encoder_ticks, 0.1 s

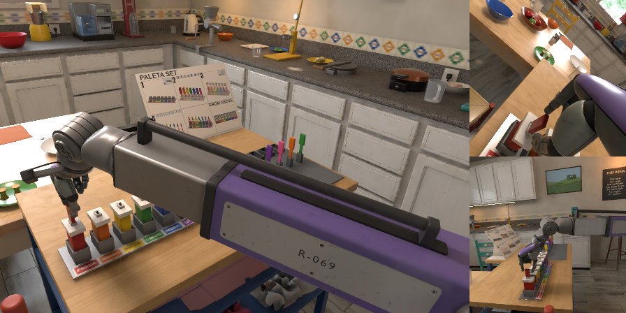R joints -27 97 140 -17 -61 27, 717 299 149, 3 0 -100, 100 5 3, 16, tips 15 23 122, 15 72 123, 6 35 84, -8 31 78, -18 32 70. Torso joints 636. Base. Camera 39 409 589, 68 -57 -46, -62 -78 4
1744,3146,140,1858,1350,2354,16,15,23,122,15,72,123,6,35,84,-8,31,78,-18,32,70,636,0,0,2048

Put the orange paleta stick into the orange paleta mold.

1771,3175,132,1880,1329,2316,17,15,22,122,15,72,123,7,36,87,-9,31,77,-18,32,71,636,0,0,2048
